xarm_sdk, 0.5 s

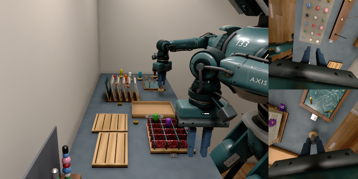R 309 -444 73, -1 -1 -100, -75 -66 1, 19. L 331 363 152, 1 0 -100, 100 1 1, 20. Base. Camera 495 853 466, -2 -95 -32, -100 2 2
right.set_servo_cartesian([308.8, -443.8, 72.7, 179.4, 0.0, -49.0])
right.set_gripper_position(144)
left.set_servo_cartesian([330.7, 362.9, 152.3, 179.6, 0.1, 90.7])
left.set_gripper_position(155)
base.move(0.0, 0.0, 0.0)

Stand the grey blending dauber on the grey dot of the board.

right.set_servo_cartesian([307.0, -355.7, 115.3, 179.3, 0.0, -49.0])
right.set_gripper_position(97)
left.set_servo_cartesian([330.6, 363.1, 152.2, 179.6, 0.1, 90.7])
base.move(-0.1, -0.2, 0.0)
